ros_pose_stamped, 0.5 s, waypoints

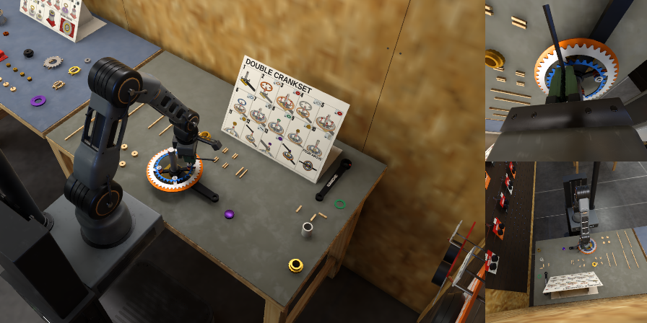R 413 -18 97, 1 0 -100, -87 -49 0, 4. Base. Camera -278 -723 1273, 51 36 -78, 58 -82 0
pose: {position: {x: 0.4128, y: -0.0179, z: 0.0972}, orientation: {x: 0.864, y: -0.504, z: 0.004, w: 0.001}}
gripper: {position: 0.0042}
base: {forward: 0.0000, left: 0.0000, turn_left: 0.000}

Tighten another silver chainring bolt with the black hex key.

pose: {position: {x: 0.4117, y: -0.0184, z: 0.0971}, orientation: {x: 0.817, y: -0.576, z: 0.003, w: 0.001}}
gripper: {position: 0.0000}
base: {forward: -0.0002, left: 0.0000, turn_left: 0.000}
